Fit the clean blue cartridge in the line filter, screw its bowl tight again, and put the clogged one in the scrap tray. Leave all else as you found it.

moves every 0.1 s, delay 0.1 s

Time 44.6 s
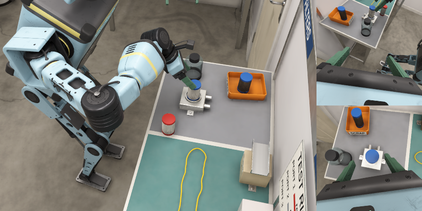C551 R527726468553585503518493402091e465678399 L524715557502564423400500498110e490739635

R503481532495492515500
R505485533496492515500
R507489535496492515500
R509495535496492515500
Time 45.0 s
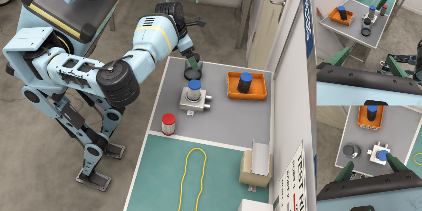C551 R529718481532595502531492405096e476672416 L524716557502564424400500498110e490739635

R510503535497491515500
R510510532498492514500
R507517524499493513500
R504520514499494510500
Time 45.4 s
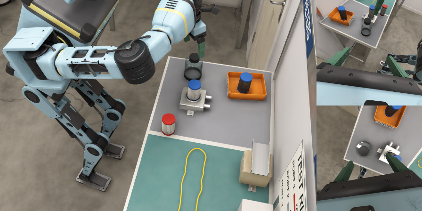C551 R533720494512599501543495410096e483674431 L524716557502564424400500498110e490739635

R502517506499495507500
R501510502
R500505500500499501500
hold
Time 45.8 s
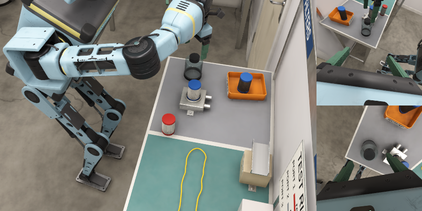C551 R534727498500600500550500413096e487678438 L524716557502564423400500498110e490739635

hold
hold
R500511500500494500500
R501522500500487500497
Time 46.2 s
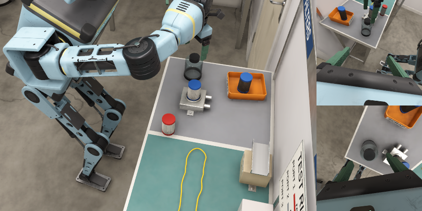C551 R534729498500600500553500415096e487679438 L524715557502564423400500498110e490739635

R501529499500483501500e502512498
R501530499500483500493e502512498
R501531500500482500500
R500530500500483500500
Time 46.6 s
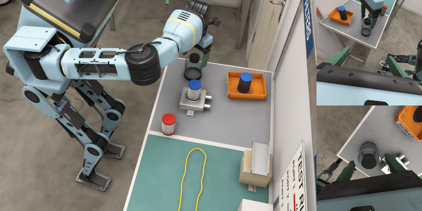C551 R534742498500600500573500432088e488685437 L524716557502564423400500498110e489739635

R500524500500487500500
R500516500500491500500
R500508500500495500500
R500502500500498500497
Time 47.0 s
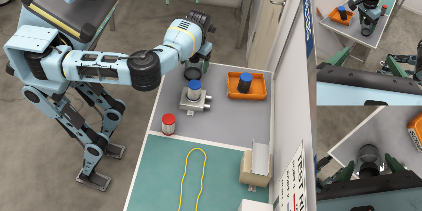C551 R534749498500600500582500443088e488689437 L524716557502564423400500498110e489739635

hold
R500499500500500500470
R500500500
hold
